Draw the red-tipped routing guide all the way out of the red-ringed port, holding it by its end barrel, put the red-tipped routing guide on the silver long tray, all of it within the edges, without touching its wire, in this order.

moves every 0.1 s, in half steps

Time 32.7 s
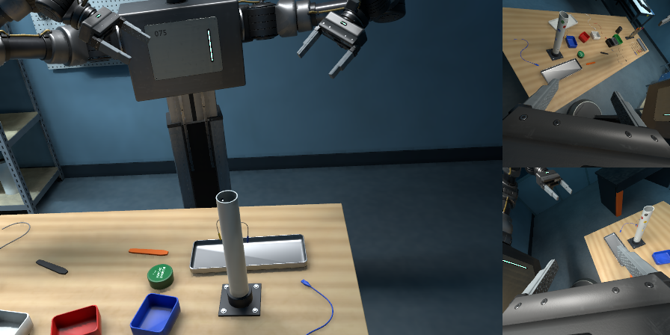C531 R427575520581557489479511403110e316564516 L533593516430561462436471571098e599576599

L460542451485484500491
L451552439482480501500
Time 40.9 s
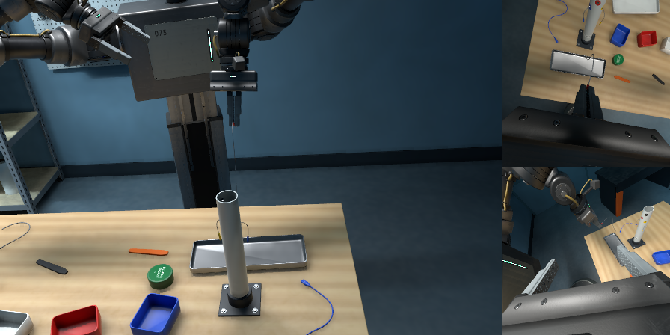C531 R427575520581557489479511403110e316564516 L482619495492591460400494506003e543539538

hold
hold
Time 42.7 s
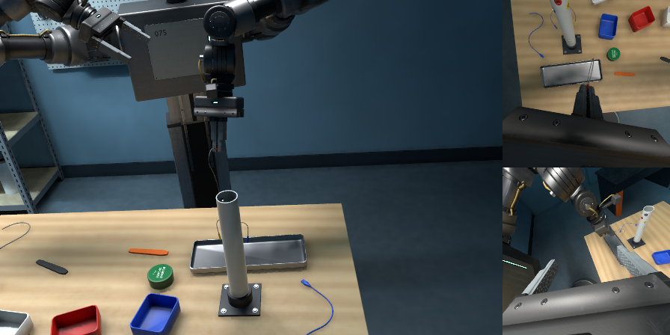C531 R427575520581557489479511403110e316564516 L471632483490592462407505537003e533548529

L459542463497532490500
L459540463497530490500
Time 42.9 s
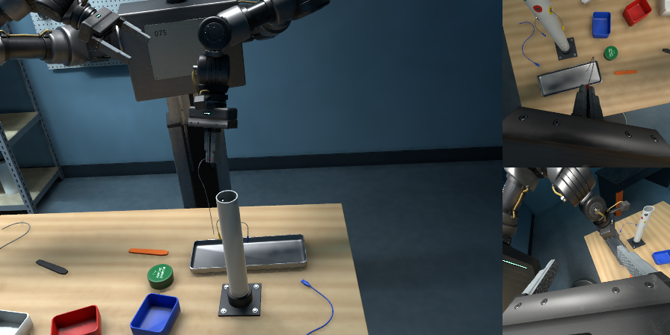C531 R427575520581557489479511403110e316564516 L466636479489592462412509547003e529551526

L464536466497528490500
L470532471498524492500e461518486
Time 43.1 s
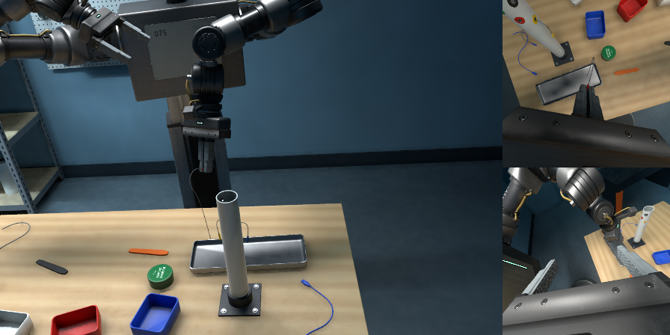C531 R427575520581557489479511403110e316564516 L462640476488592463418512556003e524554524

L475526478498520494500
L481520484498516494500
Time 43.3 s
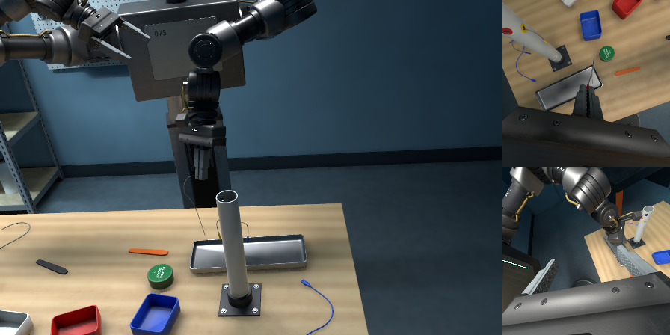C531 R427575520581557489479511403110e316564516 L460643473488592464422514561003e521556523

L487514489499510496500
L494506491499506498500
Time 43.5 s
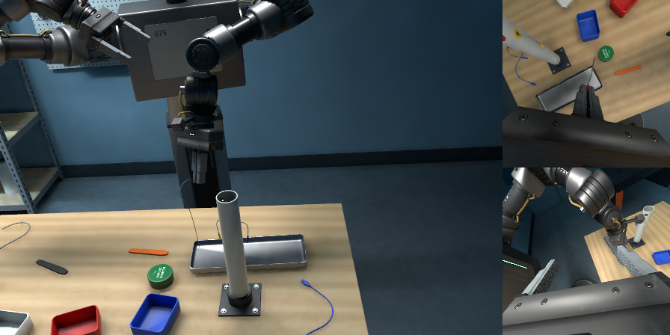C531 R427575520581557489479511403110e316564516 L459644472488592464425515564003e519557522

L497502497
hold
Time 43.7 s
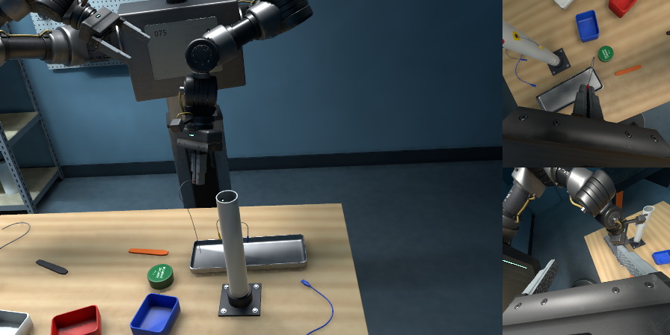C531 R427575520581557489479511403110e316564516 L458644472488592464425515564003e518557522

hold
hold
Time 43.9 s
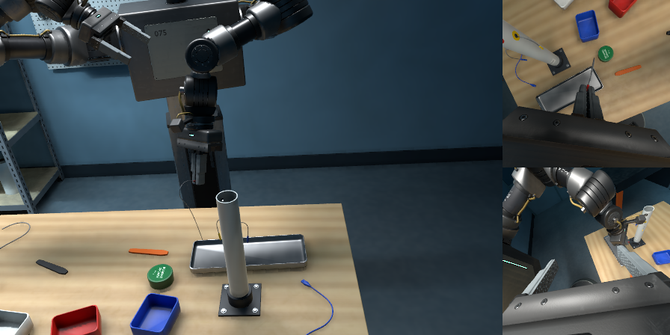C531 R427575520581557489479511403110e316564516 L458644472488592464425515564003e518557522

hold
hold
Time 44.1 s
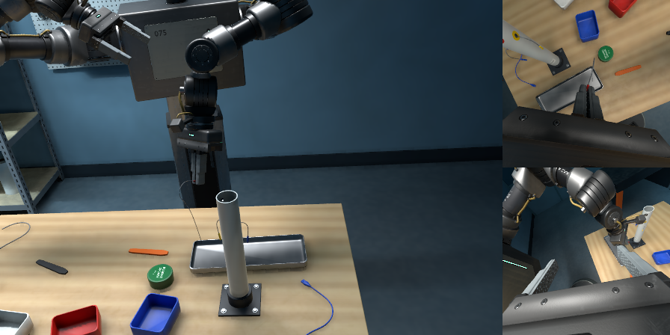C531 R427575520581557489479511403110e316564516 L458644472488592464425515564003e518557522

hold
hold
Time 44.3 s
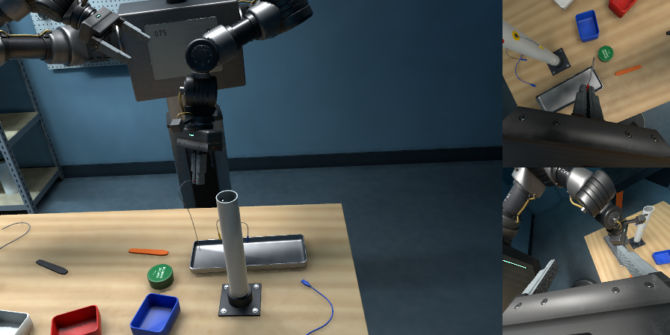C531 R427575520581557489479511403110e316564516 L458644472488592464425515564003e518557522

hold
hold
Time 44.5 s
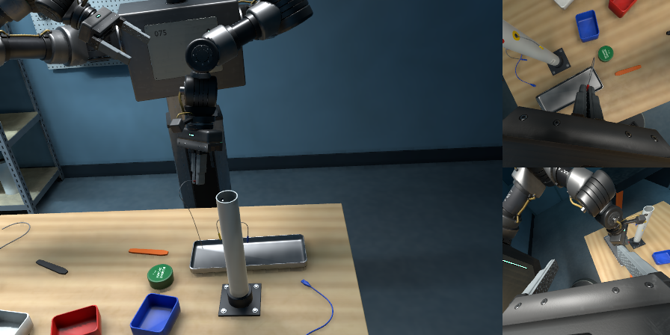C531 R427575520581557489479511403110e316564516 L458644472488592464425515564003e518557522

L502510501
L506524500
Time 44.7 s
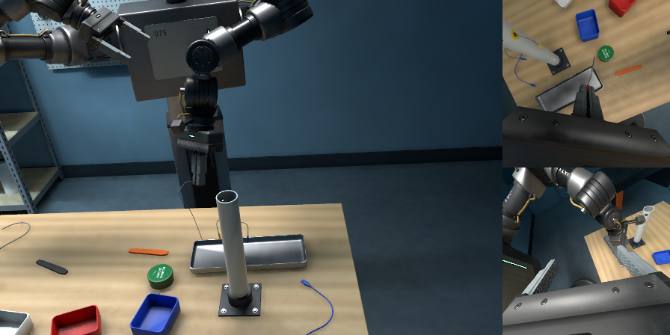C531 R427575520581557489479511403110e316564516 L459646472488592464425515564003e518558522

L514542498
L524556496499500498500
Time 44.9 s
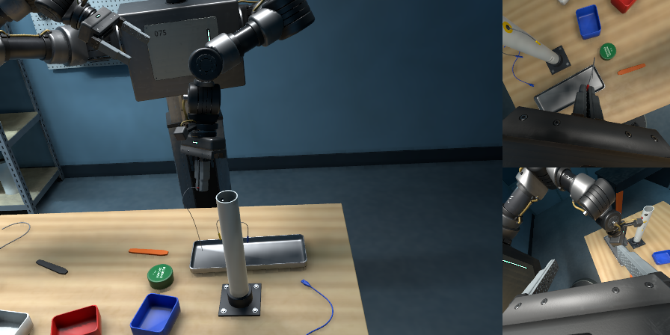C531 R427575520581557489479511403110e316564516 L460651472488593464425516564003e519561521

L541562497
L557558497499498496500
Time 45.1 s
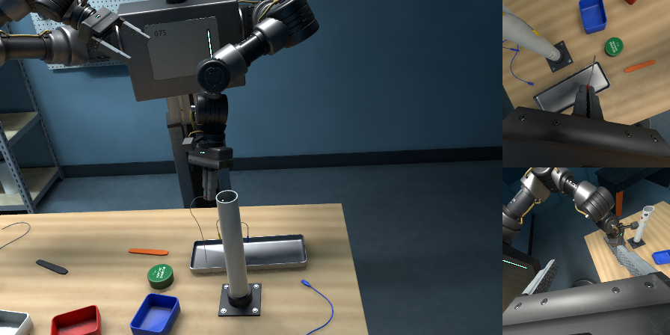C531 R427575520581557489479511403110e316564516 L465657471489593464425516564003e522565520

L565552497499498496500
L569550496498498494500
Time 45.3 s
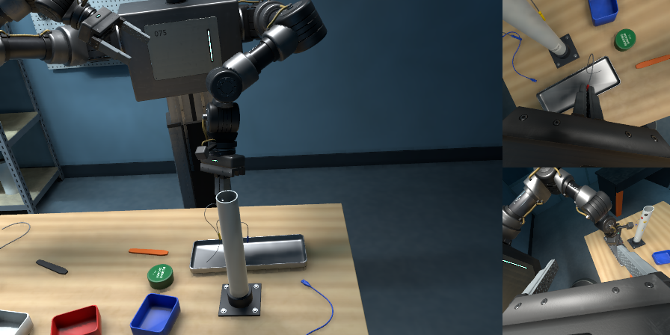C531 R427575520581557489479511403110e316564516 L473663471491593463425518564003e526569520

L568550499
L570550498500498494500e537524507
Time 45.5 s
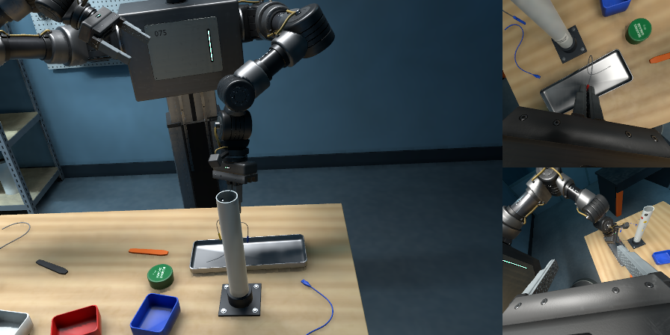C531 R427575520581557489479511403110e316564516 L480668471493593463425519563003e531572521

L568550500e535524507
L569552502503500495500
